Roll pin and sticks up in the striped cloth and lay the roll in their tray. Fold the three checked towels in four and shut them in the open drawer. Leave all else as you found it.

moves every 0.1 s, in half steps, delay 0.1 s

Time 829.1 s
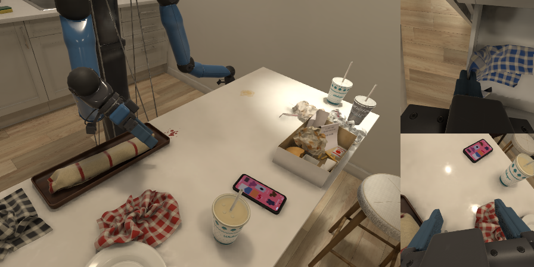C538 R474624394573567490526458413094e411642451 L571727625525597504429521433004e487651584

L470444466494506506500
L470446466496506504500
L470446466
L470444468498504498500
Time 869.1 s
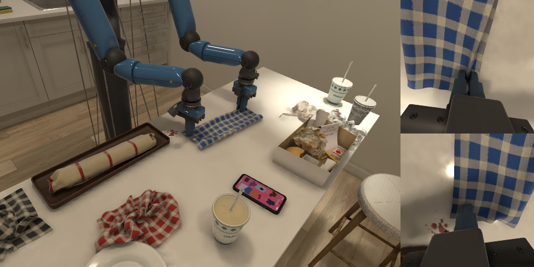C538 R502659446503600498584497446000e427605479 L558659497503600497435504576019e495605549

hold
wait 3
R500488498 L500486500500500500505
R500468498500500500540 L500466500500500500517
R500452498500500498540 L500450500500496500500
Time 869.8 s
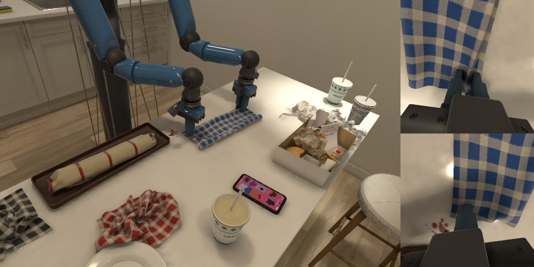C538 R502657446503600498584497446000e427605479 L558657497502600497435504576020e495605549

R498446498504502496540 L498444500500490500500
R491452490508504494540 L492448492498480500500
R485464479512504491540 L485456485496472498500
R476474465513504489500 L479464477496470498500
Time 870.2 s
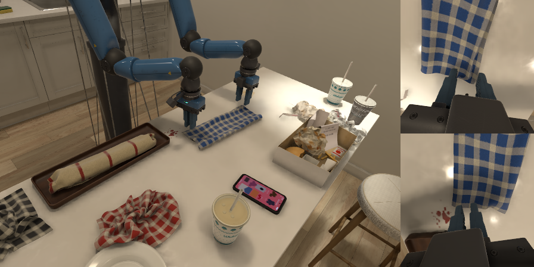C538 R501647445507600502583495444028e426605477 L557646496503600496427505568036e495605549

R469476452513506487500 L472468469496468500500
R465478444513506487500 L466470464496468500500
R463480440513504489500 L462474462494468498500
R461484440513504489500 L460478460494468498500
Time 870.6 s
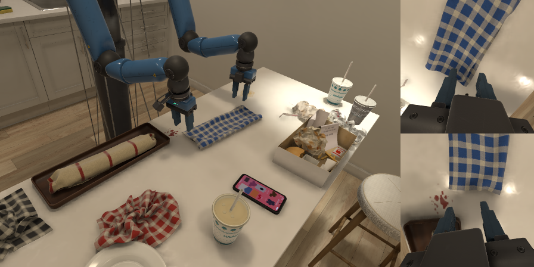C538 R495642435515598511580494441046e423606474 L552639490505600494414508551036e494605547

R463484444511506489540 L460482460496468500500
R467486452511506489540 L462488460496468500500
R472488457511504489540 L464494462496470500500
R476490463511504489540 L464498464496470500500
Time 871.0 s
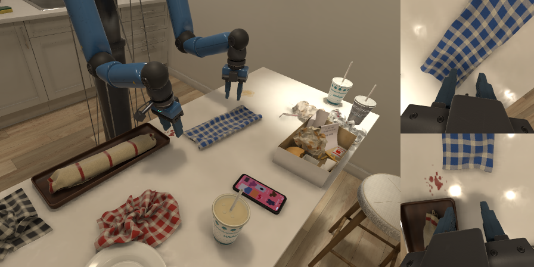C538 R486638422525595520577493437046e419605466 L542635480508599492404510525036e490604543

R480490467510502491540 L464498464496468502500
R480490469508500494534 L464498464496468504500
R480490471506500494500 L464500464498468504500
R481490473508502492500 L464502464498468504500
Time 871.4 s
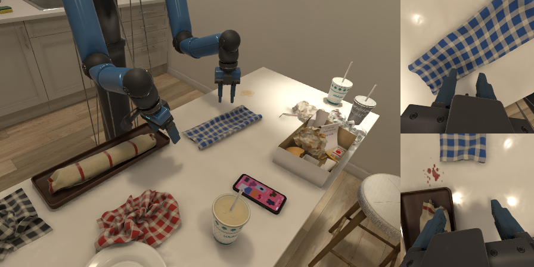C538 R482636415531591527576493435086e417603461 L534635472509599492400509501036e488604539

R481490473508502492500 L462500464496468502500
R482490473508500494500 L462500462496468502500
R485492475508500494500 L462502462498468504500
R485492477508502492500 L462502462498468504500
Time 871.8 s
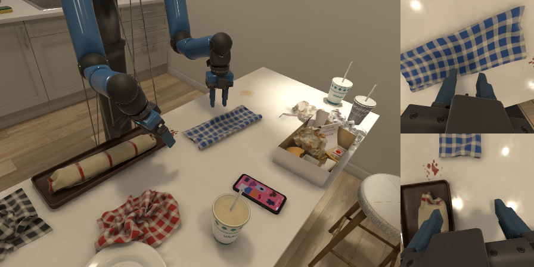C538 R478634409537587532575492434094e416602456 L526635463509599492403507476036e486602535

R485494479508502492500 L460502460498470504500
R485494481508500494500 L460502458496470504500
R487494481508500494500 L460504460496468502500
R489494483506502492500 L458504460498468502500
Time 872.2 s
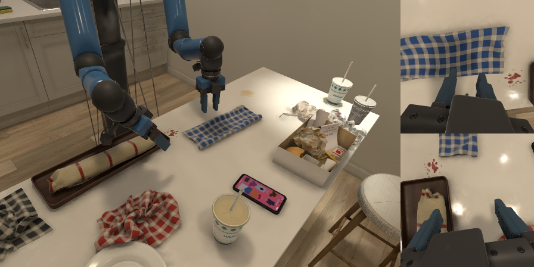C538 R475633404542583536574492433094e415600453 L518636455508599492410504456036e484600531

R489496487506502492500 L460506460498470504500
R493496490506500494500 L468504466496474504500
R496498494506500496500 L477504475498482502500
L487502489498492500500
